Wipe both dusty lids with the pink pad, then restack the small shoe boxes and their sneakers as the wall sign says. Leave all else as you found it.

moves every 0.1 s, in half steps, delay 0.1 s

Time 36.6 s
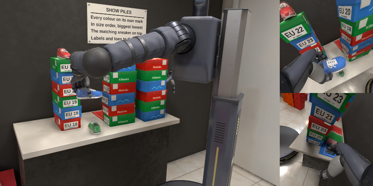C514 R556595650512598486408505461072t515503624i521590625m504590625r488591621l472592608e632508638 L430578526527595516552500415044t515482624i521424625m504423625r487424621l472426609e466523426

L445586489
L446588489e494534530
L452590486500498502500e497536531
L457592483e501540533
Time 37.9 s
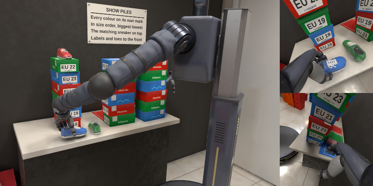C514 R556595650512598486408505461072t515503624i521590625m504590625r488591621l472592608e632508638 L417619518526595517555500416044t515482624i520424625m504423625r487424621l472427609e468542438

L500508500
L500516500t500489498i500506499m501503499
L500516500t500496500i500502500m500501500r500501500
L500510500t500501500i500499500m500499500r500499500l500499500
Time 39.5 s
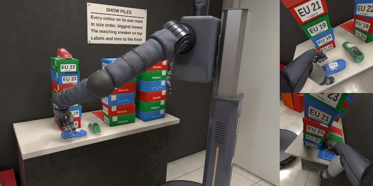C514 R544599647512597478408503461072t515503624i521590625m504590625r488591621l472592608e625523639 L416609516523596515551501414068t515495625i521412625m504412625r487412621l473410609e467536433

R402524480487498497500 L491416459497526515500
R402524480489496496500 L491424457498530519500
R406526479491498496500 L489428457498532519500
R406530479491500496500 L487428460498530519500
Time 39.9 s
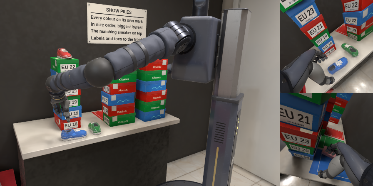C514 R523604642516594469409502460072t515503624i521590625m504590625r488591621l472592608e605539638 L414592506512599509530505405068t515495624i521412625m504412625r487412621l473410609e468527425

R409536479491502496500 L486424462498530521500
R424532481493502497500 L485420466498530521500
R446524485496504501500 L481414469500528520500
R469516490 L480408472501528522500
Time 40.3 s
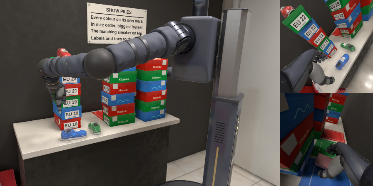C514 R506611637517591463408502461072t515503624i521590625m504590625r488591621l472592608e587547634 L410574498497600507507507401068t515495624i521412625m504412625r487412621l473410609e469519420

L480404476501528522500
R498500500 L478400482501528522500e494472499
L472400485501528522500
L469402488501528522500
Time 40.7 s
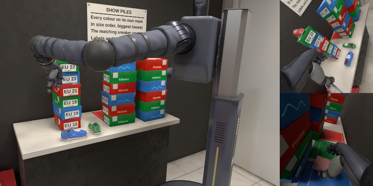C514 R504612637517591463408501462072t515503624i521590625m504590625r488591621l472592608e585547634 L404551494481598510484507402068t515495624i521412625m504412625r487412621l473410609e468513420

L468404493503528522500
L467404497503528522500
L465404499503528522500
L464406502503528522500
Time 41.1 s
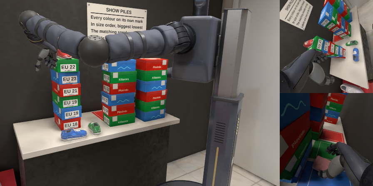C514 R504612637517591463408501462072t515503624i521590625m504590625r488591621l472592608e585547634 L396530493468593518462504408068t515495624i521412625m504412625r487412621l473410609e462511427

L462410504505528522500
L466424505504524518500e472468549
L475444505503518514500e476466540
L484466503502512508500
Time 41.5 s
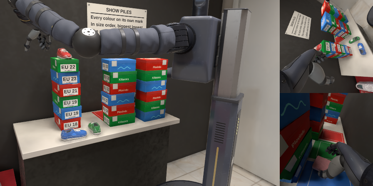C514 R504612637517591463408501462072t515503624i521590625m504590625r488591621l472592608e585547634 L388513495459587528445501417068t515495624i521412625m504412625r487412621l473410609e456505438

hold
hold
hold
R500502502
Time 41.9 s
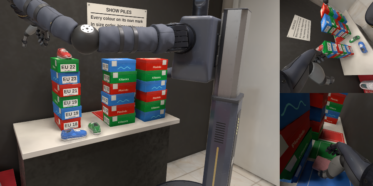C514 R504612637517591463408501462072t515503624i521590625m504590625r488591621l472592608e585547634 L387511495459587529443500418068t515495624i521412625m504412625r487412621l473410609e455504439

R501520506500502500500
R502536510500504500500
R502540508
R500534502t500506500i500496500m500496500r500495500l500496501
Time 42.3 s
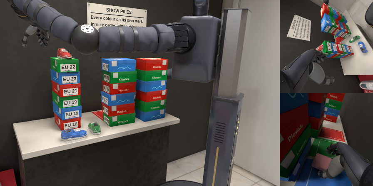C514 R505618639516591463407501463072t515503624i521590625m504590625r488591621l472592608e583549632 L387511495459587528443500418068t515495624i521412625m504412625r487412621l473410609e455504439

R500524500t500507500m500495500l500495501
R500514500i500496500m500495500r500494500l500494501
R500506500t500505500i500495500m500495500r500495500l500495500 L500498500
Rt500505500m500495500r500495500l500496500
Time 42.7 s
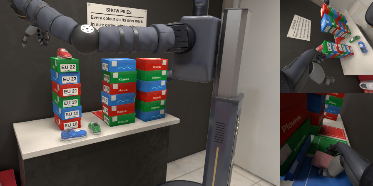C514 R504622639516591463407501463059t515510624i521585625m504585625r488584621l473585610e581550631 L387511495459587528443500418068t515495624i521412625m504412625r487412621l473410609e455503439

Ri500495500m500495500r500495500l500496500
Rt500504500i500495500m500495500r500495500l500496500
Rt500504500i500495500m500495500r500495500l500496500
Rt499499500i500495500m500501500r500495500l500496500
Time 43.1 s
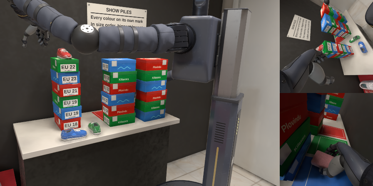C514 R504622638516591463407501463051t516513624i521579626m504579625r488579621l473579609e581550631 L387511495459587528443500418068t515495624i521412625m504412625r487412621l473410609e455503439

Rt500504500i500499500m500501500r500500501
Rt500510499i500497499m500499499r500499500
Rt500516498i500495499m500496499
Rt500515498i500494499r500498499
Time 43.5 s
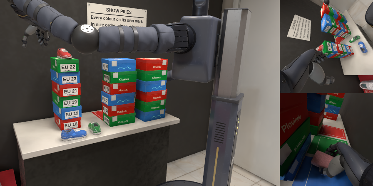C514 R505622638516591463407501463048t516516624i521579625m504579625r487578622l472577609e581550631 L387511495459587528443500418068t515495624i521412625m504412625r487412621l473410609e455503439

R500498500t500514498i500492499m500495500l500497500
R500490500i500491499m500495500
R502476500t500513498i500491499r500498500l500496500
R502452500t499514498i500491499m500495499r500498500l500499500
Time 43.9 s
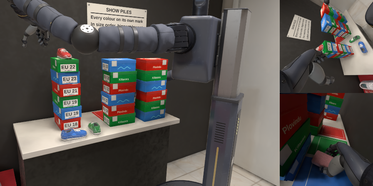C514 R505619638516591463407501463044t516518624i521577625m504577625r487577621l472575609e582550631 L387511495459587528443500418068t515495624i521412625m504412625r487412621l473410609e455503439

R500428500
R500408500e531464530
R500396500
R500390502
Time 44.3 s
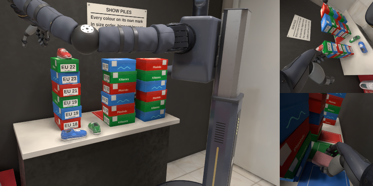C514 R505597639516592463407501463041t515519624i521575625m504576625r487576621l472575609e589542637 L387511495459587529443500418068t515495624i521412625m504412625r487412621l473410609e455504439

R502388500
R502388500t501513498i500492499m500495500r500498500l501499500
R502390500
R502390502
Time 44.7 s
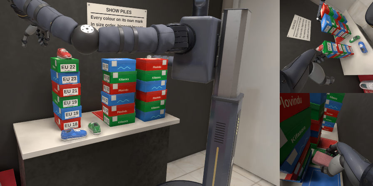C514 R505575638516592463407501463040t515520624i521575625m504575625r487575621l473574609e593534642 L387511495459587528443500418068t515495624i521412625m504412625r487412621l473410609e455504439

R502390502e497460517
R502390500500498498500e495458515
R504390499e491458514
R508390500498498500500
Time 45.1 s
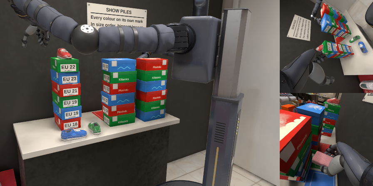C514 R506551639517592464407502462039t515520624i521574625m504575625r487575621l473574609e592525645 L387511495459587528443500418068t515495624i521412625m504412625r487412621l473410609e455504439

R511390502498496500500i500492499m500496499r500498500l499500500
R516392501
R522396497500494500500
R532412487500490500500
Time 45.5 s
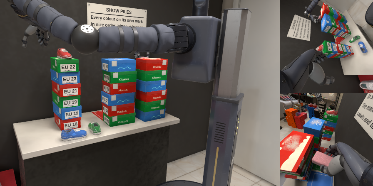C514 R509527639517592464409501460039t515520624i521574625m504574625r487574622l472574609e590517647 L387511495459587528443500418068t515495624i521412625m504412625r487412621l473410609e455504439

R542434475500490500500
R553464452500488498500
R563488431498486498500e559492500
R568498426498484500500e565496496
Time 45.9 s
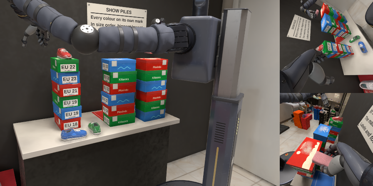C514 R521517628521591466413502451039t515520624i521574625m504574625r487574622l472574609e597514648 L387511495459587528443500418068t515495624i521412625m504412625r487412621l473410609e455504439

R567502430500484500500e560496493
R549512451500488500500e550494493
R527520474498494500500
R510516490498496498500
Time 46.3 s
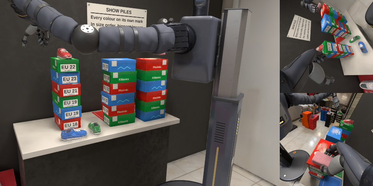C514 R532520617524592468417502444039t515520624i521574625m504574625r487574622l472574609e608513646 L388511495459587529443500418068t515495624i521412625m504412625r487412621l473410609e455504439

hold
hold
hold
R502512500
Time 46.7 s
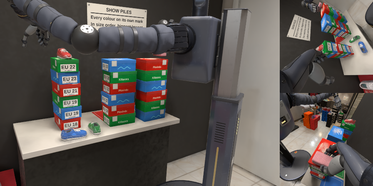C514 R532520617525591467418502443039t515520624i521574625m504574625r487574622l472574609e608513646 L387511495459587529443500418068t515495624i521412625m504412625r487412621l473410609e455504439

R500524500
R498522500
R500516500
R500512500
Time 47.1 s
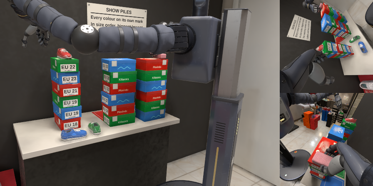C514 R532525617525591467418502443038t515520624i521574625m504574625r487574622l472574609e610514646 L387511495459587528443500418068t515495624i521412625m504412625r487412621l473410609e455504439

R495508495
R464506477
R431504455
R414504445
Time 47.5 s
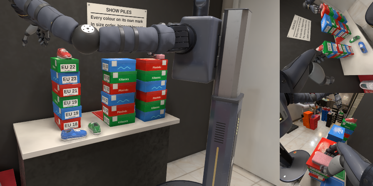C514 R525525612525591467418502443038t516520624i521573625m504573625r487573621l472574609e601517647 L388511495459587528443500418068t515495624i521412625m504412625r487412621l473410609e455504439

R412504441
R414504441
R429504448
R495504478 L500500500
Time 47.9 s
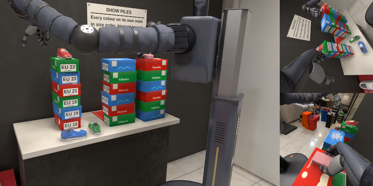C514 R508525600525591468418502443039t516519624i521573625m504573625r487573621l472574609e581520646 L387511495459587528443500418068t515495624i521412625m504412625r487412621l473410609e455504439

R564504511
R593504535e608482507
R595504551
R588504557
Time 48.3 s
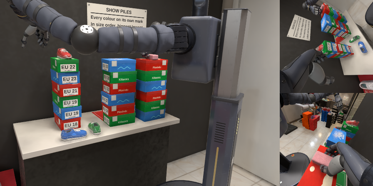C514 R523525606524591467418501443039t516521624i521574625m504574625r487574622l472574609e600517647 L388511495459587529443500418068t515495624i521412625m504412625r487412621l473410609e455504439

R571504552i499493499r500498500
R505504523
R436504489
R407504465
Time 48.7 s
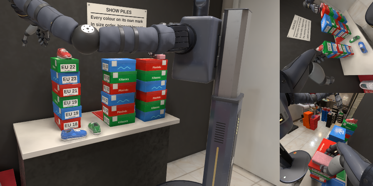C514 R526525611524591467418501443039t517520624i520574625m504574625r487573622l472574609e602517647 L388511495459587529443500418068t515495624i521412625m504412625r487412621l473410609e455504439

R408504450
R414504443
R429504446t498514497r500498500
R495504477
